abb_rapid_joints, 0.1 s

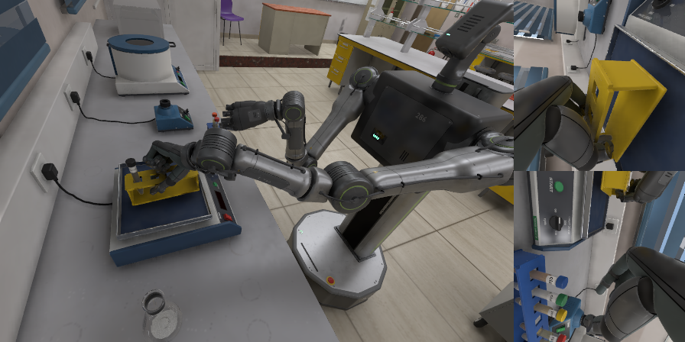R joints 43 -10 120 -46 -98 -58, 675 -265 185, 27 -82 -50, 95 31 0, 22, tips 18 27 148, 18 83 150, 7 52 89, -12 48 79, -25 46 71. L joints 78 1 37 37 -60 -85, 948 -46 154, 69 2 -72, -4 100 0, 15, tips 19 -32 147, 19 -76 148, 8 -54 75, -12 -51 67, -26 -50 61. Torso joints 647. Camera 913 439 623, -36 -66 -66, -92 37 14
T_ROB_R: MoveAbsJ [42.6,-9.7,120.1,-45.6,-97.6,-57.9], vmax, fine, tool0;
T_ROB_R: g_MoveTo 22.5;
T_ROB_R: Set_thumb [18.0,27.3,148.3];
T_ROB_R: Set_index [17.9,83.4,149.6];
T_ROB_R: Set_middle [7.3,51.7,88.9];
T_ROB_R: Set_ring [-11.7,48.0,78.7];
T_ROB_R: Set_little [-25.1,46.5,70.9];
T_ROB_L: MoveAbsJ [77.9,1.5,36.9,37.4,-59.7,-85.1], vmax, fine, tool0;
T_ROB_L: g_MoveTo 15.1;
T_ROB_L: Set_thumb [18.8,-32.0,146.8];
T_ROB_L: Set_index [18.9,-76.2,148.2];
T_ROB_L: Set_middle [7.7,-53.6,74.6];
T_ROB_L: Set_ring [-12.1,-50.7,66.5];
T_ROB_L: Set_little [-26.0,-49.5,60.8];
Set_torso [646.8];

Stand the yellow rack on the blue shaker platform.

T_ROB_R: g_MoveTo 22.4;
T_ROB_R: Set_thumb [18.0,27.4,148.3];
T_ROB_R: Set_index [17.5,83.6,149.6];
T_ROB_R: Set_middle [7.2,52.0,89.2];
T_ROB_R: Set_ring [-11.8,48.3,78.7];
T_ROB_R: Set_little [-24.8,46.5,70.9];
T_ROB_L: MoveAbsJ [78.0,1.5,36.7,37.5,-59.6,-85.0], vmax, fine, tool0;
T_ROB_L: g_MoveTo 0.5;
T_ROB_L: Set_thumb [19.2,-41.7,144.9];
T_ROB_L: Set_index [19.6,-67.0,146.1];
T_ROB_L: Set_middle [7.6,-53.6,74.4];
T_ROB_L: Set_ring [-12.2,-51.1,66.2];
T_ROB_L: Set_little [-25.5,-49.5,60.9];
